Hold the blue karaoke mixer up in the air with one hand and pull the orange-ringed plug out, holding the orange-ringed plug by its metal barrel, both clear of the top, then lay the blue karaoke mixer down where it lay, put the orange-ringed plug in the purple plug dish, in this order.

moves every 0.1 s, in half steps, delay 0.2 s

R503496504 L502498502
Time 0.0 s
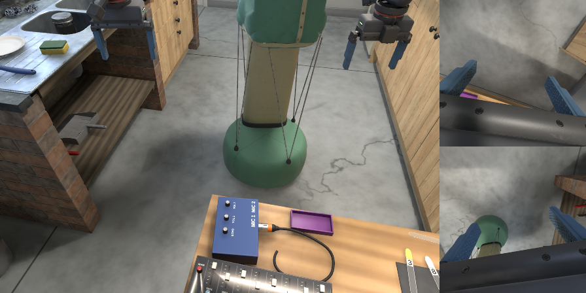C545 R439593421500600500400500502110e395514539 L593603423500600500600500498110e711562467

hold
R500494502
R496494503
R491492506498500498500
R487488507498502498500
R483486507498502498500
R481486508498502498500
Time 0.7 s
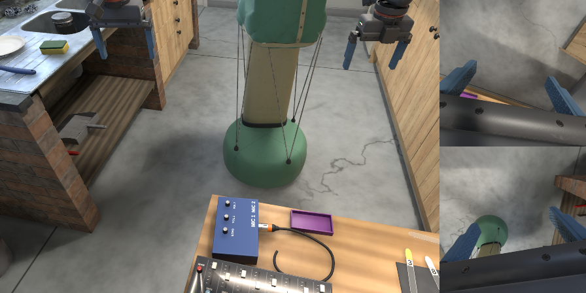C545 R437592422501600499400501502110e393515541 L593603423500600500600500498110e711562467

R477484509495502497500
R474482511495502497500
R470482512495502495500
R468482513495502495500e490514512
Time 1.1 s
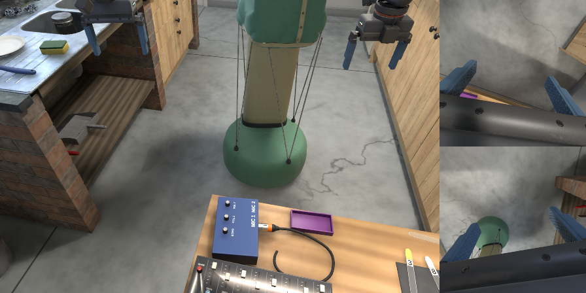C545 R433590423503600497400503503110e390518545 L593603423500600500600500498110e711562467

R466482515495502495500
R464480515495502495500
R461482518494504493500
R459482518494504493500
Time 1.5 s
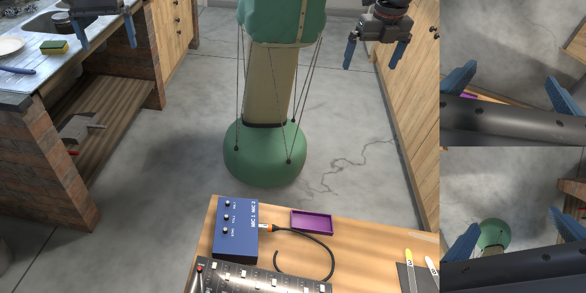C545 R425587425506600493400507505110e386524552 L593603423500600500600500498110e711563467

R459484518493502493500e484528522
R459486518493500493500
R459486518492502491500
R459490518492502489500
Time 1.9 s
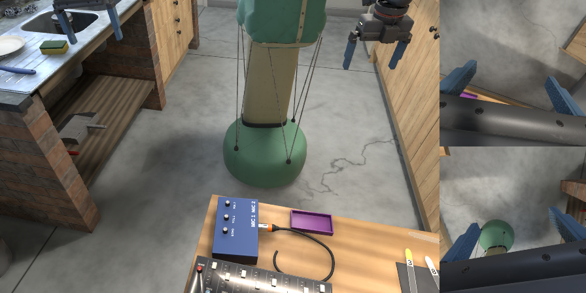C545 R417584428512599488401512506110e381532560 L593603423500600500600500498110e711562467

R459492518492500489500e484546520
R461496520492500489500e486544519
R465496517492500489500
R467500517491498487500
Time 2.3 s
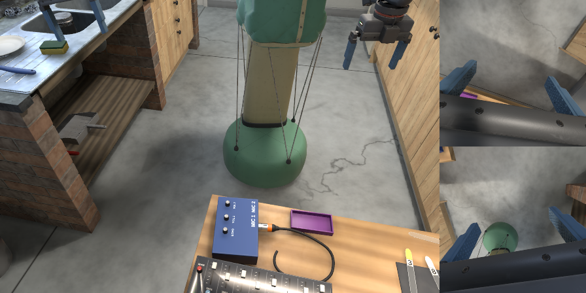C545 R408583431519597483402520505110e377545567 L593603423500600500600500498110e711563467

R470502514491496487500
R472506512491496487500e489560506
R478508511489496488500e492556502
R484510509489496488500e493570495
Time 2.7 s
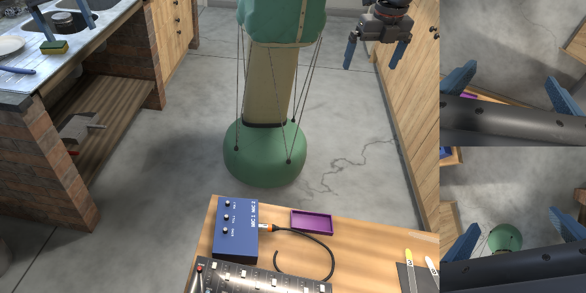C545 R400583434528593477404529502110e373562570 L593603423500600500600500498110e711563467

R487514507491494486500
R488530511501496484500
R493548516509498482500e501552485
R499556515514500481500e503552483
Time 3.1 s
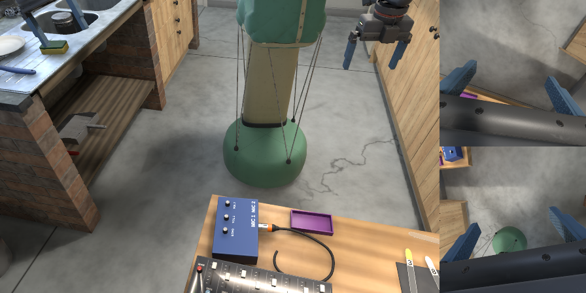C545 R396586434538588472408539497110e372582568 L593603423500600500600500498110e711563467

R504558511516498480500e504542479
R512556508517496482500 L503498504
R520550500515494483500
R529548494515490483500
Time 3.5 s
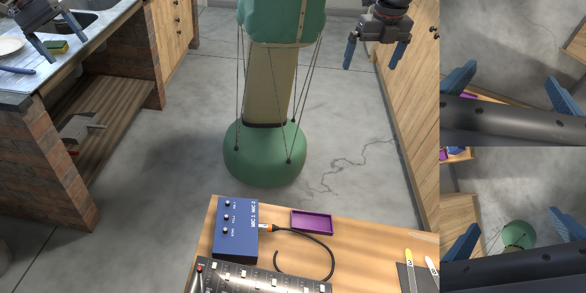C545 R396598435550584482414551501110e372591565 L593603423500600500600500498110e711563467

R536544487515488483500
R543542481517486482500e527584419
R549536478515486485500
R550536465513490491500
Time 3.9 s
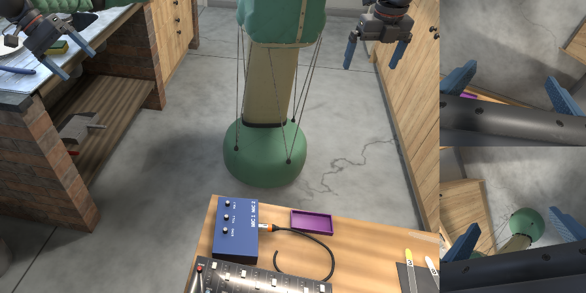C545 R402609432562579495421562501110e376605554 L593603423500600500600500498110e711563467

R545550440509500504500
R544562416505508513500
R546562403502512520500e545546401
R550556402500512520500e546536403
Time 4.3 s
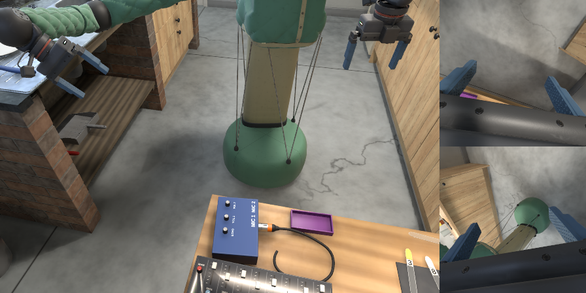C545 R411619422564577504423564504110e382617538 L594603423500600500600500498110e711563468

R552546404498510523500e549528400
R558538405497510523500e553526400
R562526404495510524500e556516401
R566520403493510526500e558510403
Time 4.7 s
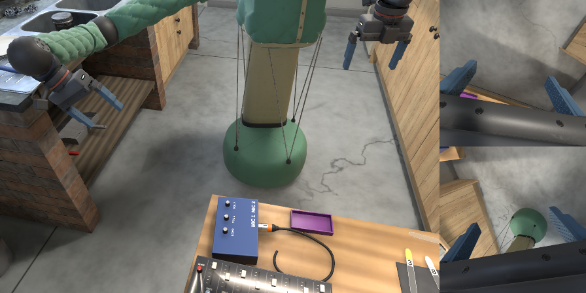C545 R421631401552585501415552510110e391622520 L593603423500600500600500498110e711562467

R565514399491510528500e560504404
R563508399487510529500e561498406
R568502403487510527500e563494408
R572494410486508523500e564490412
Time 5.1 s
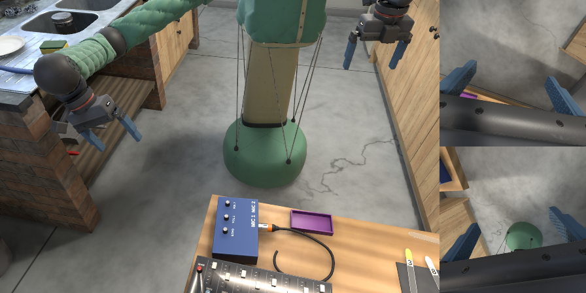C545 R434635380536593494408536514110e402623501 L594603423500600500600500498110e711562467

R579490417488506521500e566486413
R591490427491502516500e567482417
R597490436494500511500e568478421
R599490443496498511500e569476425
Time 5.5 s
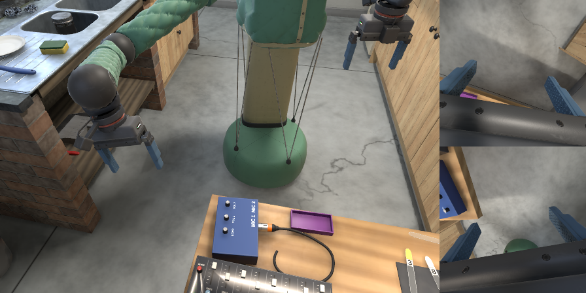C545 R450635362520597486404523516110e413619486 L594603423500600500600500498110e711562467

R590486449494498511500e566474432
R589482454494498509500e566474434
R582480459494498509500e563474440
R580478463494498509500e562474445
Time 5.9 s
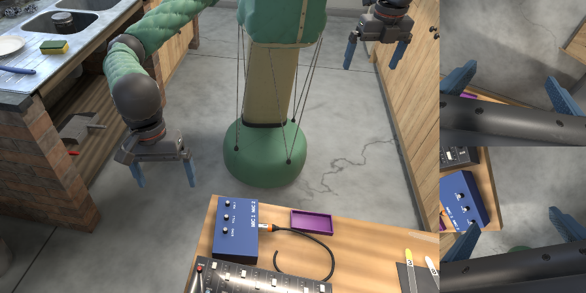C545 R469633350513598483402515514110e424614473 L594603423500600500600500498110e711562467

R573476467494498509500e561474449
R567478470496498509500e560470451
R560480474496498509500e555472458
R554478477494498509500e553476461
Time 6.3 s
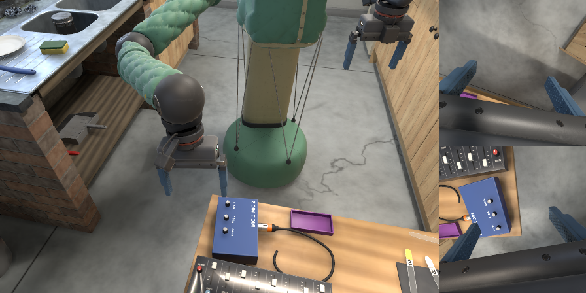C545 R485629342507598480401509512110e434608465 L594603423500600500600500498110e711562467

R547478480495500507500e549480468
R540480486495500507500e545484471
R534484489e540486476
R529484490497498505500e536486478
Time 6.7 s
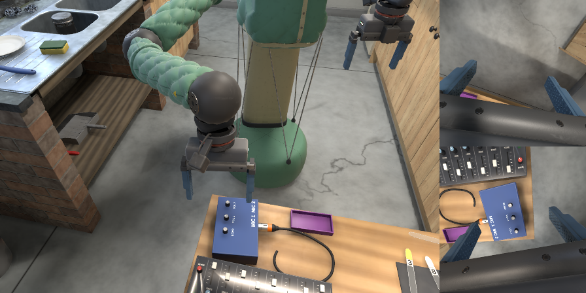C545 R496626337501597477401504511110e441603459 L594603423500600500600500498110e711562467

R521486492e533488481
R517490494496500503500
R512492498
hold
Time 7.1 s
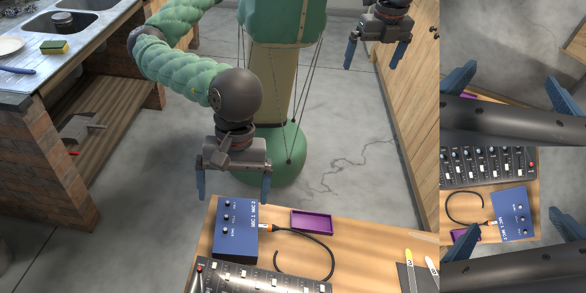C545 R501624334498597475401501510110e444600457 L594603423500600500600500498110e711562467

hold
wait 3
R501494504
R499492504
hold
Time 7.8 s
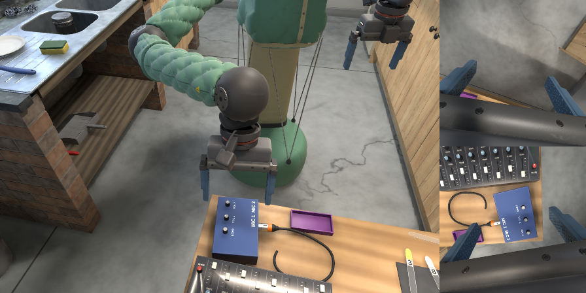C545 R502623334498597474401500510110e444600457 L594603423500600500600500498110e711562467

hold
hold
R500498502 L493500493500496502500
R500500502 L484502483503490504494
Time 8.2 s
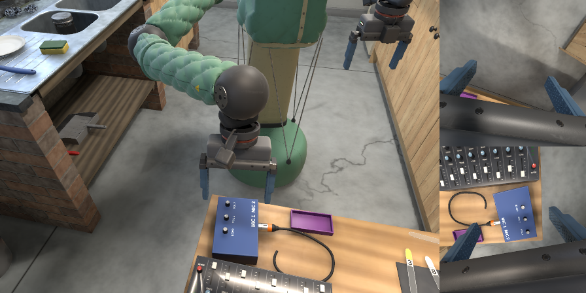C545 R502623334498597474401500510110e444600457 L594603423500600500600500498110e711562467

R500502502 L472506465507482507500
R500504500 L461508449510476508489
R500506500 L452512436512470510500
R500508500 L447512429513466512494
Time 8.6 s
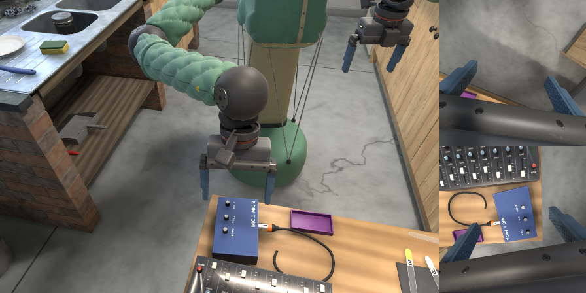C545 R502623334498597474401500510110e444600457 L590604418497600504600503507099e706564463

R500508500 L447514427513464514500e441522461
R500510500 L445512428513464514495
R500512500 L447512429513464512500
R500514498 L447512427511464512495
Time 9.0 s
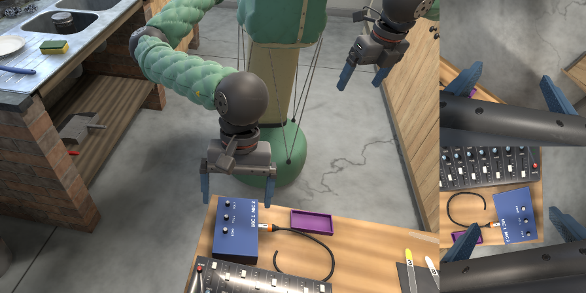C545 R502626333498597474401500510110e445601457 L579608403487598512594509531088e696567456

R500518498 L447514427511466512500
R502520498500500502500 L446512425513464514494
R501522496 L446514425513464514500e428526468
R501522496e524506489 L449512427511464512495
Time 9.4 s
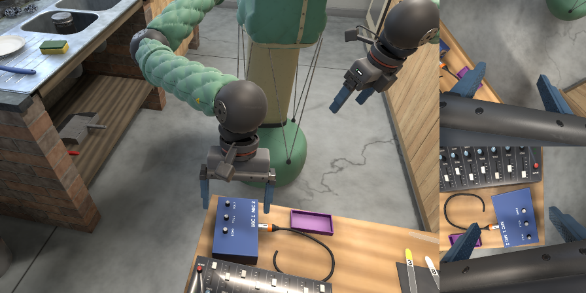C545 R502630332498597474401500510110e445603457 L568611387475595516583512555077e684573450

R499522496 L449510427511464512500
R499516496 L446508425513464514495
R502520498 L446514425513466514500
R504516497 L445514421513464512494
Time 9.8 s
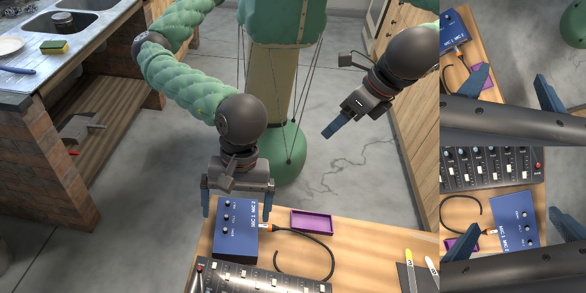C545 R502635331497597474401500510110e446604457 L557614371462591517565512575067e671575445

R504514497 L445512421511462512500
R502512500 L448512425511464512495
R502508500 L450510424511464514500
R502506500 L450510426511464514496
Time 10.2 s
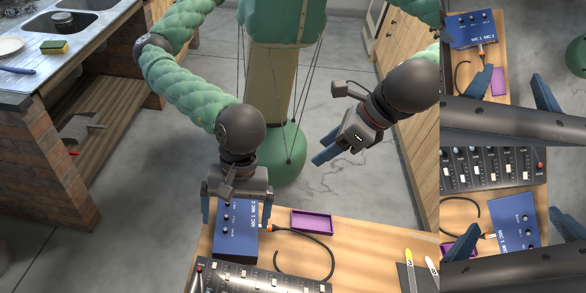C545 R502639330497597474401500510110e447606457 L545617354451586515542509590056e656581440

R502506500 L453510430511466512500e391520487
R502504502 L457510437510470510500e388514490
R502502502 L470504453506478507500
L482502471503486505500
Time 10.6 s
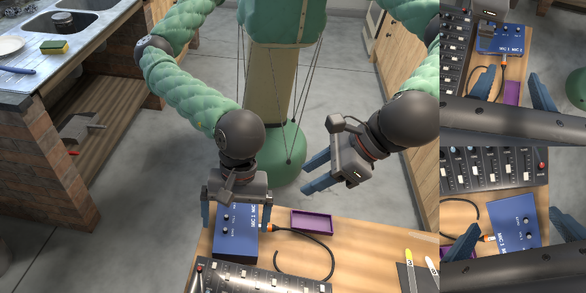C545 R502642329497597475401500510110e448607457 L535620339440580510519502598052e639583438

L494496489500492502500
L500496500500496500497
L503494504498500500497
L503494504498500500497
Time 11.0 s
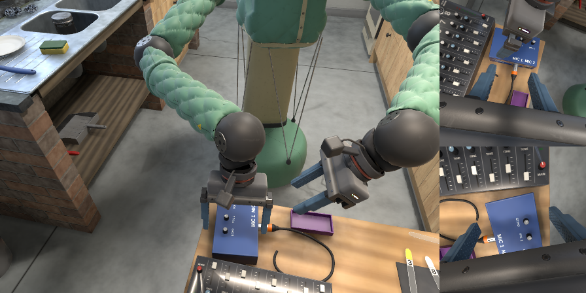C545 R502642329497597474401500510110e448607457 L531621333438578507510500599052e634584438

hold
R502498502
hold
L503496504
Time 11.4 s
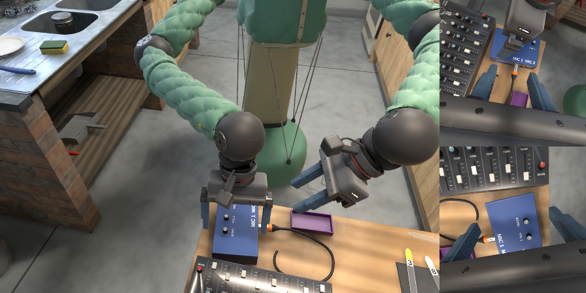C545 R502642329497597474401500510110e448607457 L531621333438578506510500599049e635584438

hold
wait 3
R502494502
hold
hold
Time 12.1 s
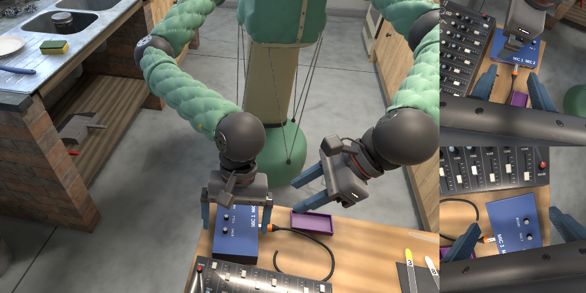C545 R502642329497597474401500510110e448607456 L531621333438578506510500599049e635584438

R503496504
hold
R504500507
R505506513
R506518519
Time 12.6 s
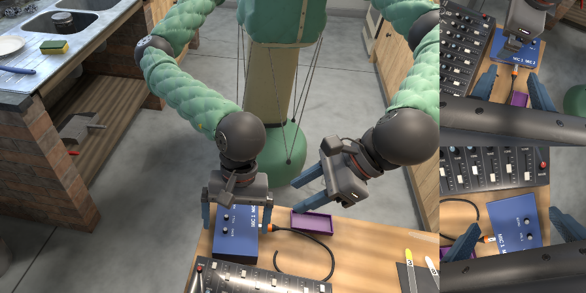C545 R502642329497597474401500510110e448607457 L531621333438578506510500599049e635584438

R506532519
R504548511
R502556500
R502556491
